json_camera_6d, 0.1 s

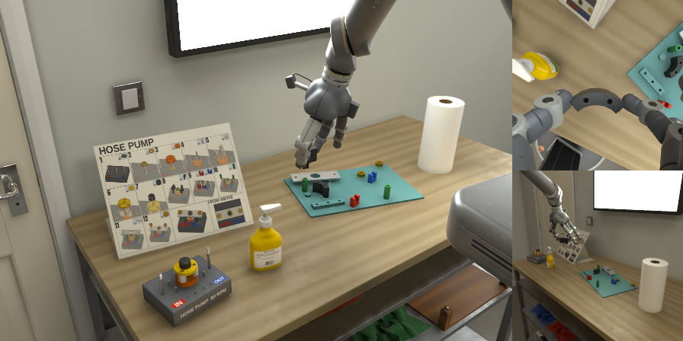R 122 -43 1100, -22 79 57, 50 -41 76, 56, tips 0 -41 176, 30 99 175, 0 39 178, -30 99 175. Base. Camera 1535, -1 -89 -46
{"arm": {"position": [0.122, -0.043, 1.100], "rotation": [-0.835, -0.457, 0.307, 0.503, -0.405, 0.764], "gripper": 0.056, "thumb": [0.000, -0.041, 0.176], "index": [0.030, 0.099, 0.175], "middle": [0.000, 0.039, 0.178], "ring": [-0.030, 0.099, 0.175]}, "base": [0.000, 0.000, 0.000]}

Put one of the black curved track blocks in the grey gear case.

{"arm": {"position": [0.083, -0.027, 1.071], "rotation": [-0.903, -0.390, 0.180, 0.353, -0.436, 0.828], "gripper": 0.042, "thumb": [0.000, -0.017, 0.170], "index": [0.030, 0.099, 0.175], "middle": [0.000, 0.002, 0.167], "ring": [-0.030, 0.099, 0.175]}, "base": [0.000, 0.000, 0.000]}
